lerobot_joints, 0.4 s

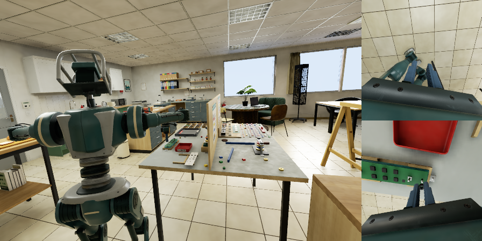R joints 86 60 -93 87 -92 83 -62, 496 -371 81, 0 0 -100, -100 2 0, 12. L joints 77 64 -80 137 -96 93 -59, 311 221 111, 0 1 -100, 75 -66 0, 26. Torso joints 413. Base. Camera -830 -353 492, 98 -11 -19, -12 -99 -7
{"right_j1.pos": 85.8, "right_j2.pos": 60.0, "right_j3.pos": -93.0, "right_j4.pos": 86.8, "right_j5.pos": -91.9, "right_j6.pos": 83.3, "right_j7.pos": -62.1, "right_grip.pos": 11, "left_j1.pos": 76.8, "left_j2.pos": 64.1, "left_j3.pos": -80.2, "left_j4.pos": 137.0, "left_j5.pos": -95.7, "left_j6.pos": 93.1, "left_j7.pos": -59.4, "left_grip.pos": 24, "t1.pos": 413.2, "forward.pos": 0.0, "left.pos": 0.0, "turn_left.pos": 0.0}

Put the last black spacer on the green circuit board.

{"right_j1.pos": 85.7, "right_j2.pos": 60.4, "right_j3.pos": -93.0, "right_j4.pos": 87.1, "right_j5.pos": -92.0, "right_j6.pos": 83.3, "right_j7.pos": -62.3, "right_grip.pos": 0, "left_j1.pos": 76.8, "left_j2.pos": 64.1, "left_j3.pos": -80.2, "left_j4.pos": 137.0, "left_j5.pos": -95.7, "left_j6.pos": 93.1, "left_j7.pos": -59.4, "left_grip.pos": 24, "t1.pos": 413.2, "forward.pos": -0.2, "left.pos": 0.0, "turn_left.pos": 0.0}
